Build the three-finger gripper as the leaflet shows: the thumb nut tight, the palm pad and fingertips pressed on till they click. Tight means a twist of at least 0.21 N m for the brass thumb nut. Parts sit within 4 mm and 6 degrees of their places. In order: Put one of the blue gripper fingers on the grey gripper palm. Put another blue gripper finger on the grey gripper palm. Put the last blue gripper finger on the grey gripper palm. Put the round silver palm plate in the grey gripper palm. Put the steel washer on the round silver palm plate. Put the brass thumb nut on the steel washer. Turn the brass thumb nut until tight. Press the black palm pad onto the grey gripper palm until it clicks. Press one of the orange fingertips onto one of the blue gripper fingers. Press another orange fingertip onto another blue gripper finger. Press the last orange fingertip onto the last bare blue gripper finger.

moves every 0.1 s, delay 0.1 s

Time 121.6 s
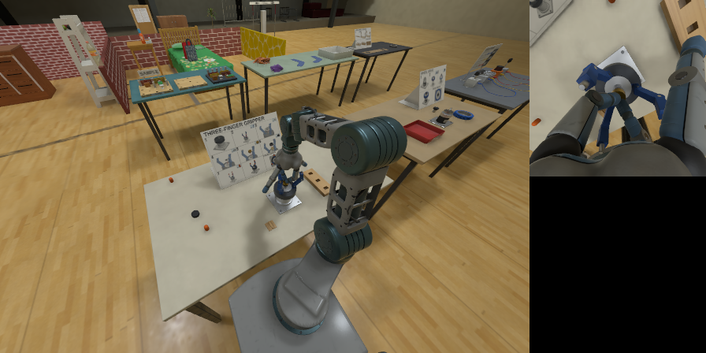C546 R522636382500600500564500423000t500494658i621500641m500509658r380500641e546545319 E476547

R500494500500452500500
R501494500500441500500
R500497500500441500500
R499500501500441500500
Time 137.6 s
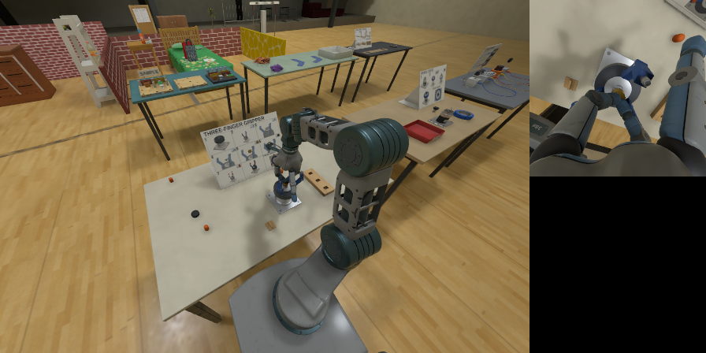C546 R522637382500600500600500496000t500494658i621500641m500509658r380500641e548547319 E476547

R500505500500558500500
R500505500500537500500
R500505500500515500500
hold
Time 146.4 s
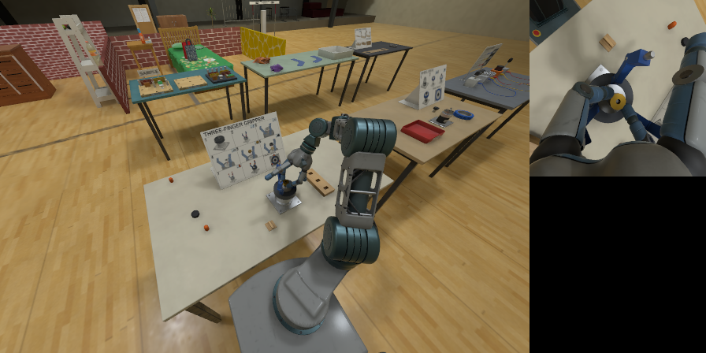C546 R523641382456586474450500586025t500477658i624500638m500521658r376500638e560557341 E476547

Rt500514494i496500503m500483491r502500502
Rt500521489i493500506m500473483r506500505
Rt500522488m500469480r507500506
R500500500500505500500i493500505r507500506
R500499499500516500500i493500505r507500505
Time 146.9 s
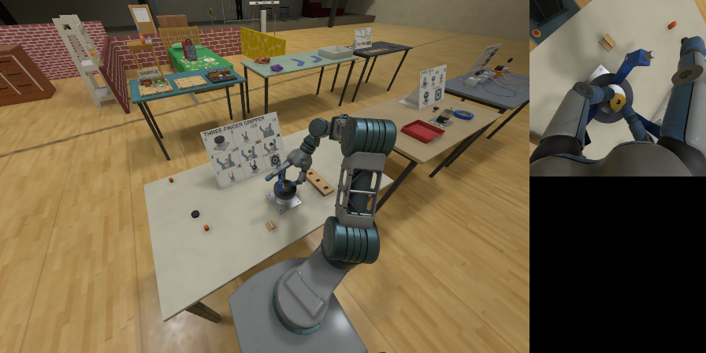C546 R523641382456586474450501587020t500480657i618500643m500519657r382500643e561557340 E476547

R501499498500524500500i493500505r507500505
R501499498500527500500i493500505r507500505e507489469
R501499498500528500500i493500505r507500505
R500499498501528500500i493500504r507500505
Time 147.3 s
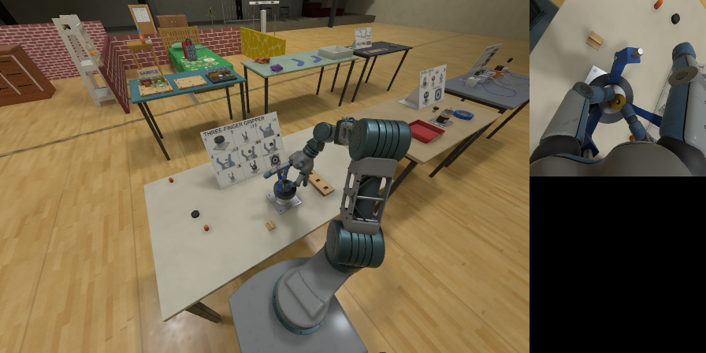C546 R523641382450586490482501598020t500480657i610500649m500519657r390500649e563552328 E476547

R500499498501528500500i493500504r505500503
R500499498500528500500i494500503r501500500
R500499498500527500500i494500503m500469480r498500499
R499499498500527500500i495500503r501500500
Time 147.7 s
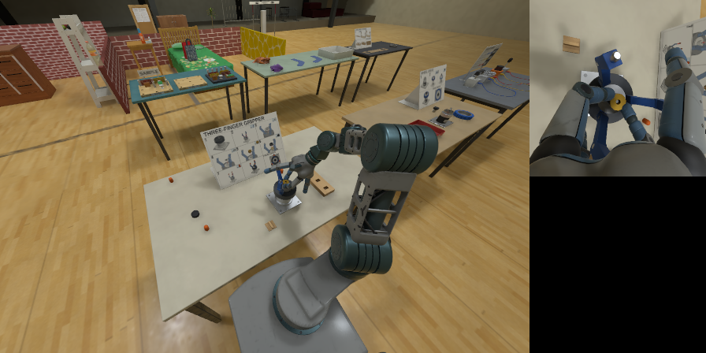C546 R523641381450586511523500597020t500480657i602500654m500519657r395500652e562547315 E476547

R499499498500523500500
R500499499500513500500r501500501
Ri499500500m500468479r503500502
hold
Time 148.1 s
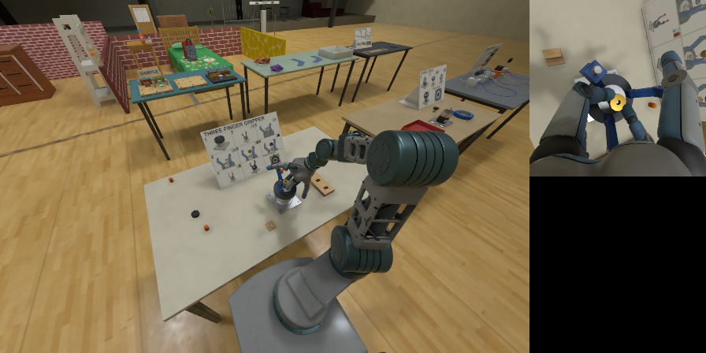C546 R523641381455586523546500589021t500481656i598500656m500520658r395500653e560545309 E476547

Rr499500499
hold
Rr499500499
Rr502500501
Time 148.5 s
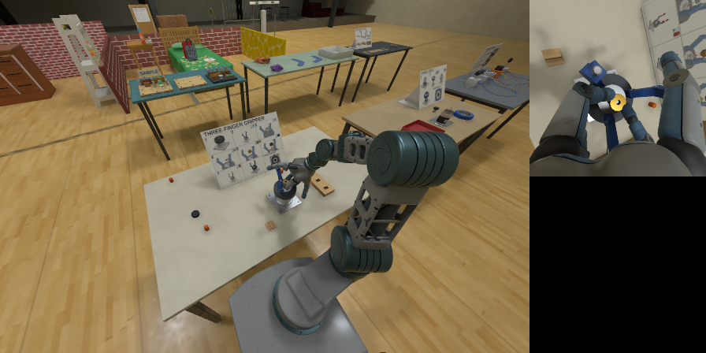C546 R523641381455586523546500589021t500481656i597500656m500520658r395500653e560545309 E476547

hold
Rt500511495m500481490
Rt500501499m500498499r499500499
Rt500498500m500502500r498500499
Rt500496500m500504500
Rt500493500i506500497m500508499r494500497
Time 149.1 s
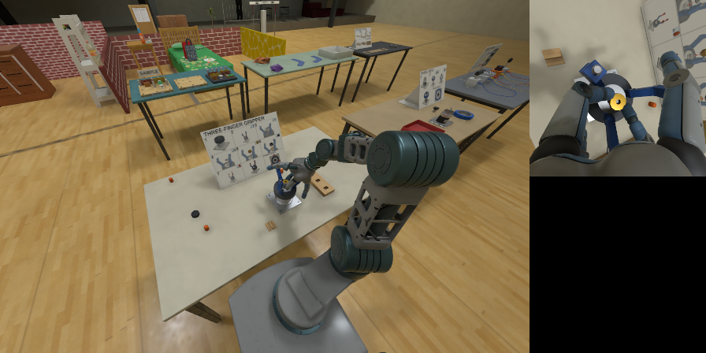C546 R523641381455586523546500589025t500478657i597500656m500522658r396500653e560545309 E476547

Rt500492500i516500491r488500492
Rt500495501i518500489m500505500r486500490
Ri517500489r489500491
R500499501500491500500i513500490r491500492
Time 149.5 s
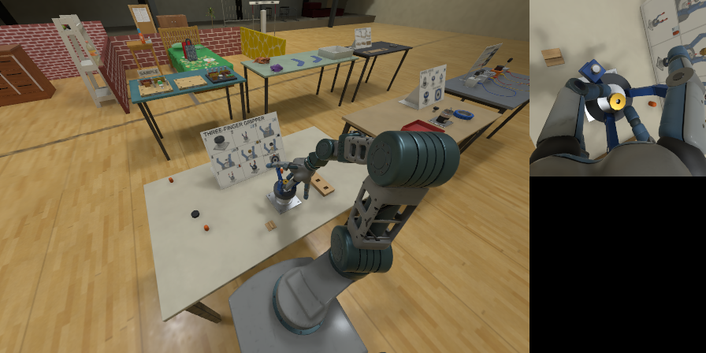C546 R523641381455586524547500588040t500470657i612500647m500529657r384500645e560545309 E476547

R500497502500473500500
R501497503500467500500i505500496m500499500r496500496
R501499502500480500500
Ri502500498
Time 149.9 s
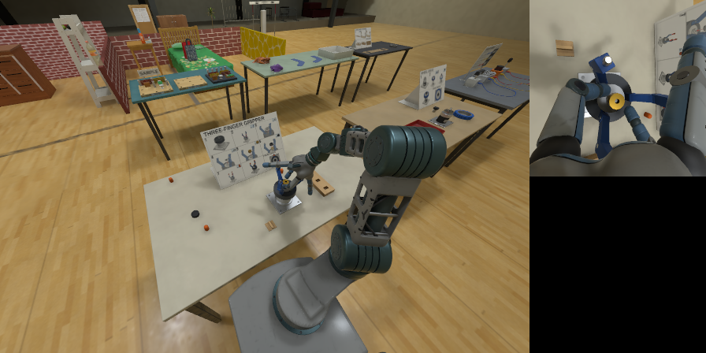C547 R523640381450586508515500599040t500471658i623500639m500529658r377500639e562548318 E476547

R500500499499499500500
hold
hold
hold
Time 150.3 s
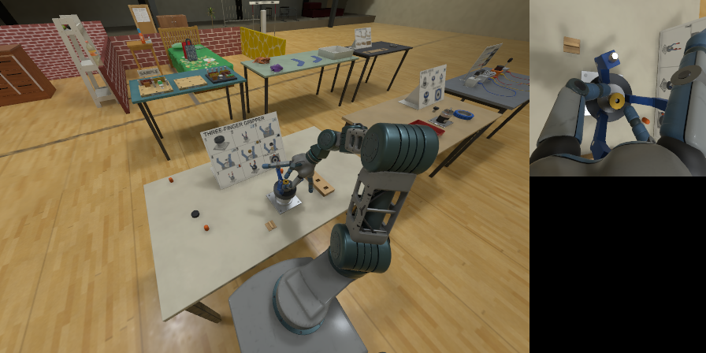C546 R523640381450586506513501599039t500471658i624500638m500529658r376500638e562548319 E476547

hold
R499502502500482500500
R499504503500463500500
R499504505500455500500
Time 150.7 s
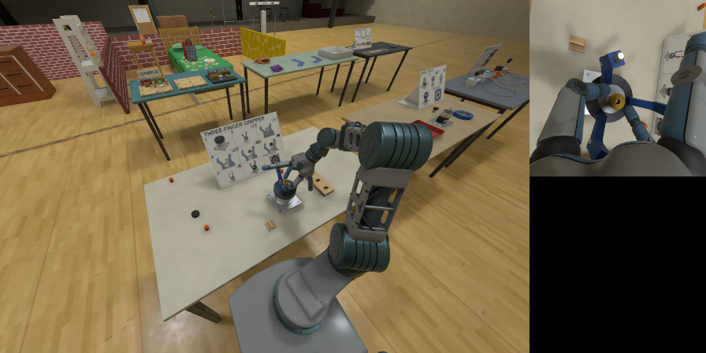C546 R523641382450586494488500599039t500471658i624500638m500529658r376500638e562551328 E476547

R499502504500458500500t500505500m500495500
R499501501500473500500
R499501501499489500500t500505500m500495500
Rt500505500m500495500
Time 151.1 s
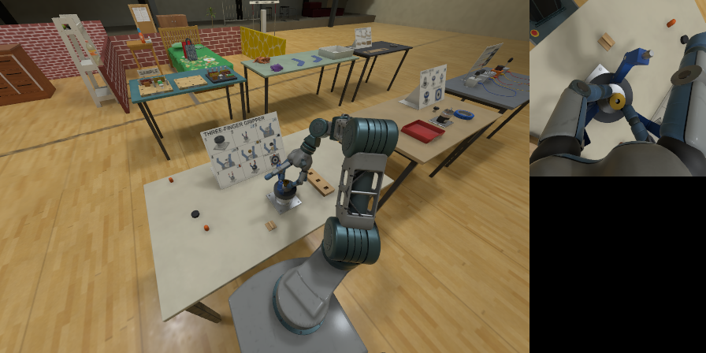C546 R523641382456586474450500586030t500475658i624500638m500524658r376500638e560557341 E476547

R500500500500500500500t500505500m500495500
Rt500505500m500495500
Rt500500499m500494500
Rt500508496i499500501m500488494r500500501
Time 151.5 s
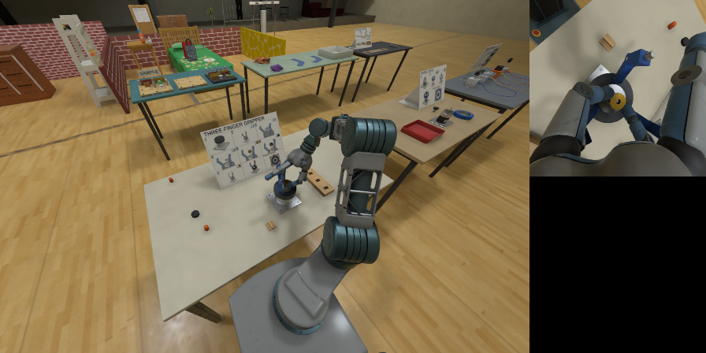C546 R523641382456586474450500586024t500478658i624500638m500521659r376500638e560557341 E476547

Rt500516491i496500504m500476486r503500503
Rt500523487i493500506m500468478r507500506
R500500500500501500500t500522488i493500506m500469480
R500499499500509500500i493500506r507500505e505498490
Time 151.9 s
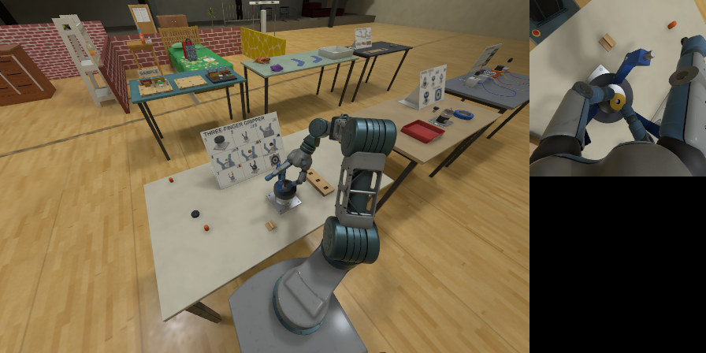C546 R523641382456586474450500587020t500480657i618500643m500519657r381500643e560557341 E476547

R501499499500517500500i493500505r507500505
R501499498500521500500i493500505r507500505
R500499498500522500500i494500504m500469479r507500505
R501499499500523500500i493500505m500468479r507500505
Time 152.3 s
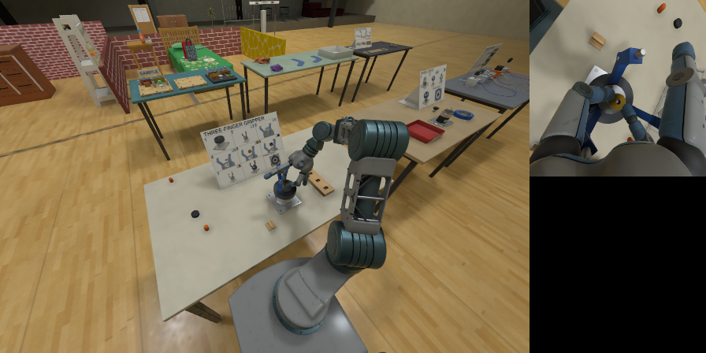C546 R523641382451586487475501597021t500480656i611500649m500520658r389500648e563554332 E476547

R501499499500523500500i493500504r507500504
R500499499500523500500t500520490i496500503r507500504
R500499499500523500500i499500500r508500504
R500499499500523500500i499500500m500467478r507500504
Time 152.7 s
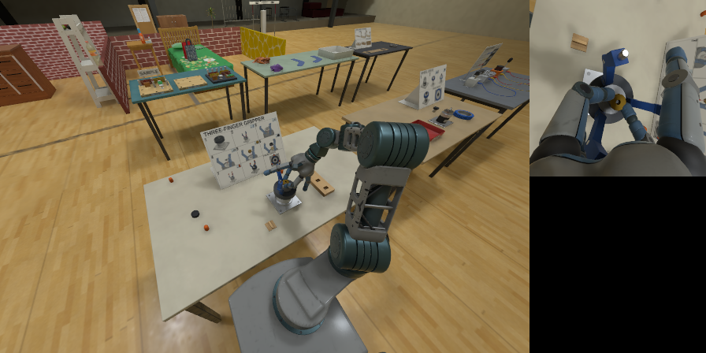C546 R523641382449586503507501600021t500480656i605500653m500520658r397500653e562549322 E476547

R500499499500522500500i502500498r506500503
R501500499500515500500
Rt500519490i497500501m500467478
Ri494500503
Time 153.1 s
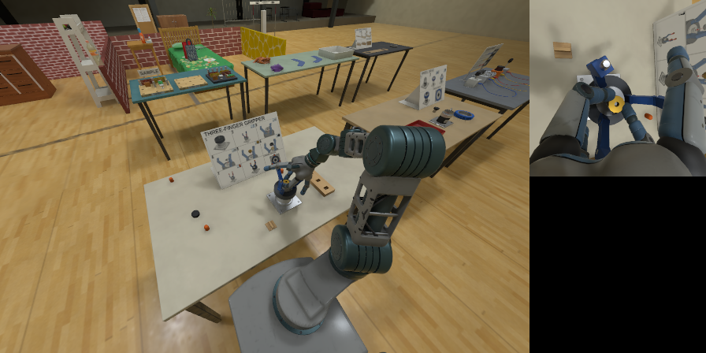C546 R522641382450586514527500596020t500481656i606500652m500520658r403500656e562547315 E476547

Ri493500504
Ri494500503
hold
hold
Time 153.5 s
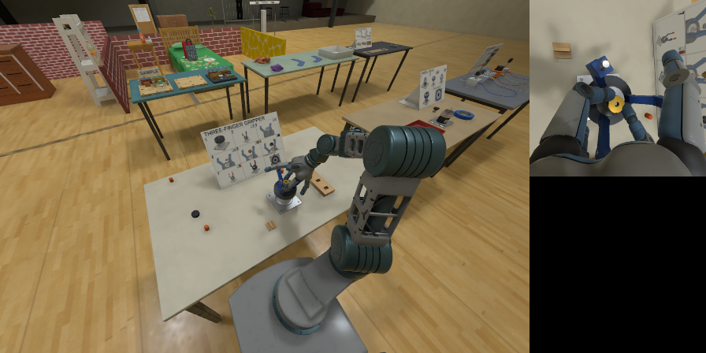C546 R522641381450586514527500596020t500481656i598500656m500520658r403500656e562547315 E476547

R501500500500500500500
hold
hold
hold
R500500500
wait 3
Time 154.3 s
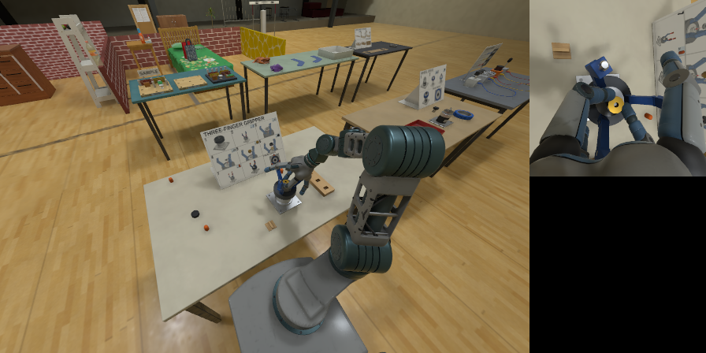C546 R522641382450586514527500596020t500481657i598500656m500520658r403500656e561547316 E476547

Rt500513494m500476486
Rt500504499m500493497
Rt500499500m500501500
Rt500497500m500503500
Rt500495499i502500499m500506499r498500499
Rt500491500i513500493m500508499r487500493
Ri518500490r485500492
Rt500496501i517500489m500504500r485500491
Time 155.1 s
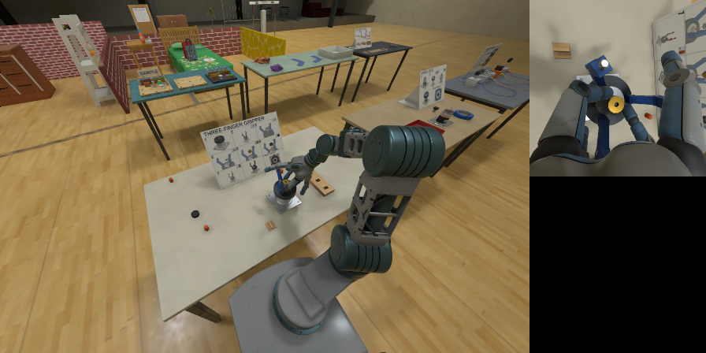C546 R522641382450586514527500596035t500473656i604500653m500527657r397500653e561547316 E476547

R501500500500495500500i513500490r486500490
R502499502500476499500r488500490
R503499503500456499500i506500495r491500492
R502501505499446500500i505500496
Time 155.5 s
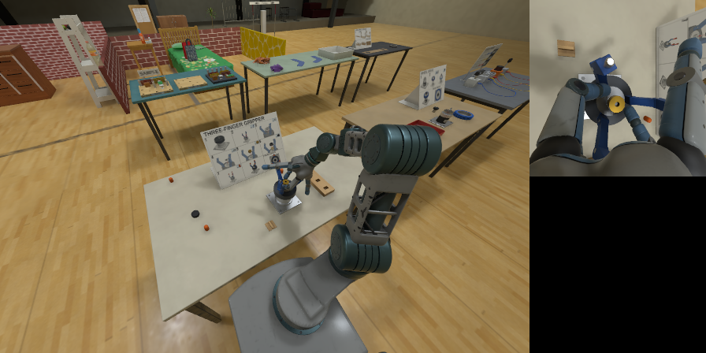C546 R522641382449586503505500600039t500471657i620500642m500529657r380500641e562550326 E476547

R501501504499450500500t500504500m500496500r497500498
R500501502500469500500
R500501500500488500500t500504500m500496500
R500500499t500504500i501500499m500496500
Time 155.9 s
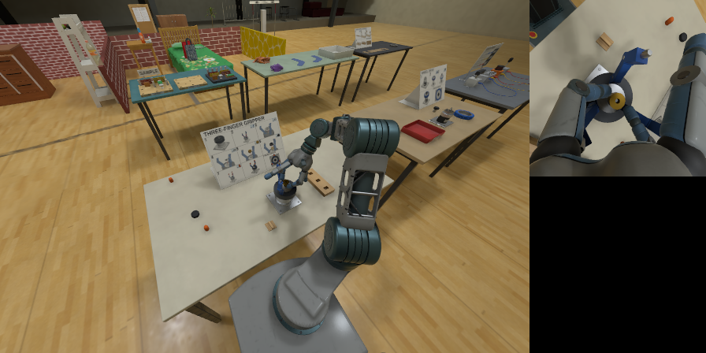C547 R523641382456586475450500587033t500474657i623500639m500526657r376500638e561557341 E476547

Rt500504500m500496500
Rt500504500m500496500
Rt500499500m500496500
Rt500501500m500499500
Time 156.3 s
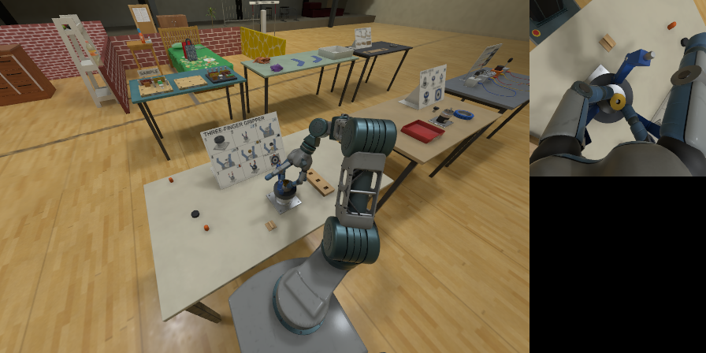C546 R523641382456586474449500586026t500478658i624500638m500523657r376500638e560557341 E476547

Rt500509496i498500502m500487494r502500502
R500500500t500518491i495500504m500476486r505500504
R500500500500502500500t500522488i493500506m500470481r507500506
R500500500500510500500i493500506r507500506
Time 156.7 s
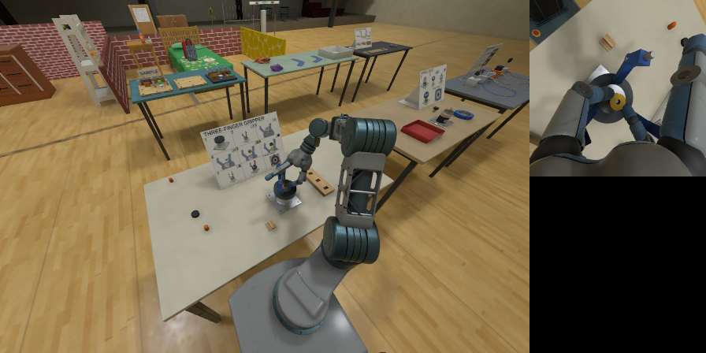C546 R523641382456586474450500587022t500479657i620500642m500520656r380500642e561557341 E476547

R501499499500518500500i493500505m500471482r507500505
R501499499500521500500i493500505r507500505
R500499499500522500500i493500505r507500505
R501499499501522500500t500519490i493500505r507500505
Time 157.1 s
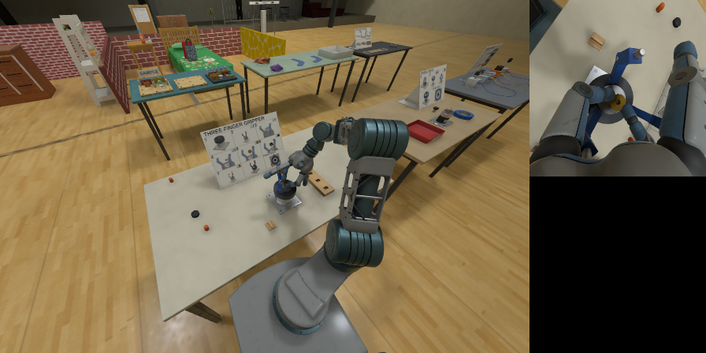C546 R523641382450586487476501597020t500480656i612500648m500520656r388500648e562553332 E476547

R501499499501522500500i493500505r507500505
R500499499500523500500
R500499499500523500500e501492474
R500499499500523500500i500500499m500470481r500500499
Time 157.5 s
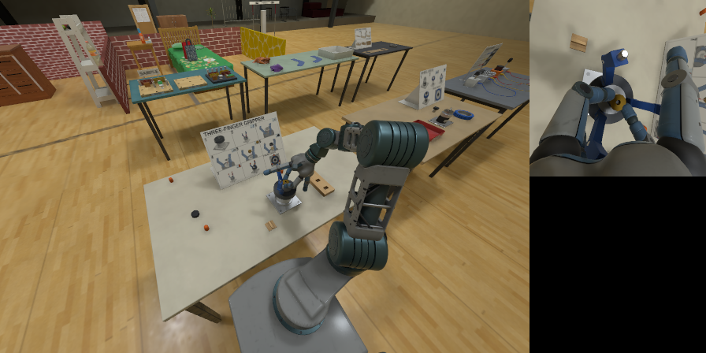C546 R523641381449586504508500600022t500481656i605500653m500521657r395500653e562549321 E476547

R500499499500521500500
R499500500500513500500t500518491i500500499m500468480r500500499
Ri495500503m500470481r505500503
Ri492500504r508500504
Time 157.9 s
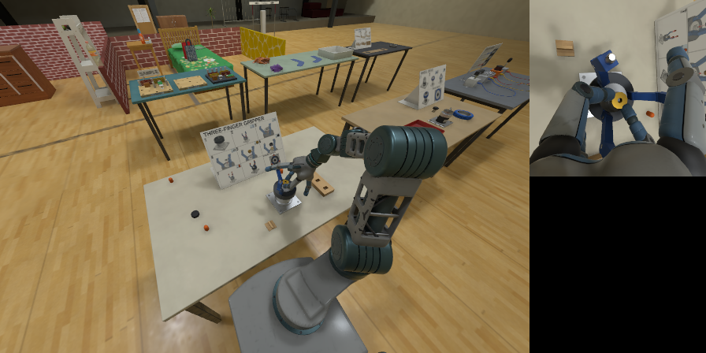C546 R524641381451586514527500596020t500481656i604500652m500520656r396500652e562547315 E476547

hold
hold
R499500500500500500500
hold
hold
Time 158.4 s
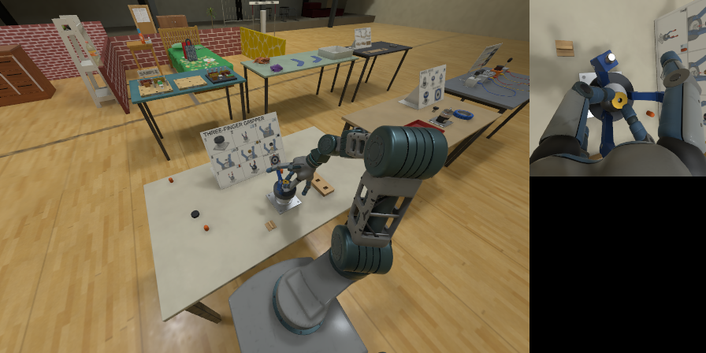C546 R524641381451586514527500596020t500481656i597500656m500520656r403500656e562547315 E476547

hold
R500500500
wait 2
R499500500
Rt500516492m500473483
Rt500507497m500487494
Rt500499500m500501500
Rt500497500m500503500
Rt500496500m500504500
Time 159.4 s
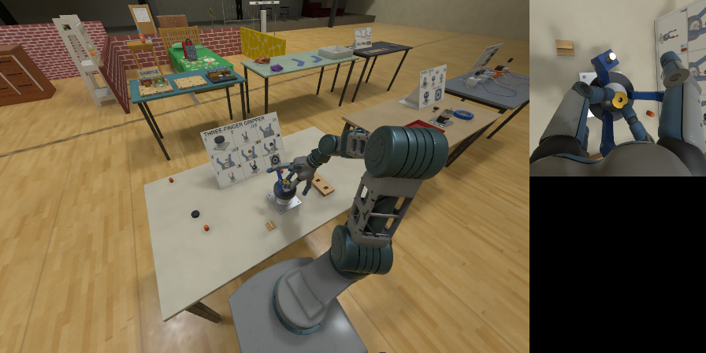C546 R524641381451586514527500596023t500479656i597500656m500521657r403500656e562547315 E476547

Rt500494500i510500495m500506500r490500495
Rt500493501i515500492m500506500r485500492
Rt500496501i515500491r485500491
Rt500498501i514500490m500502501r486500490
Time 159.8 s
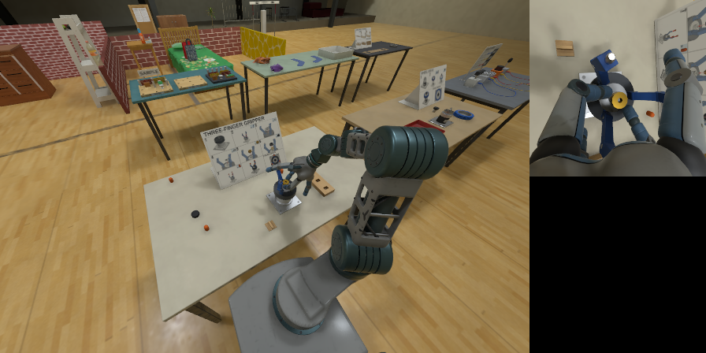C546 R524641381451586514527500596036t500472657i608500651m500527657r392500651e562547315 E476547

R499498502500486500500i513500490r487500490
R497496504500468500500i510500492r490500492
R498497505500470500500
R499499503500485500500i503500497r497500497
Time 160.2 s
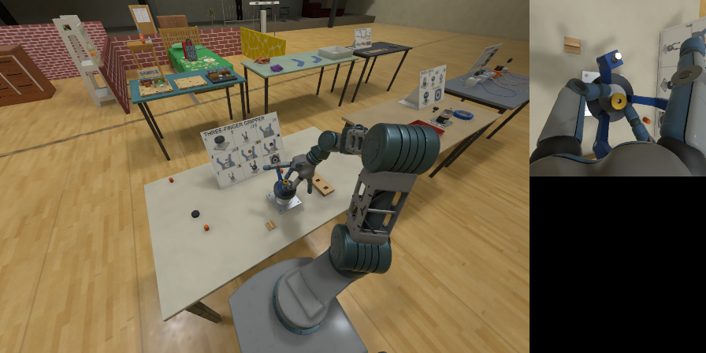C547 R523640381449586500500500600038t500471657i622500640m500529658r378500640e562550324 E476547

R500499500500496500500
hold
hold
hold
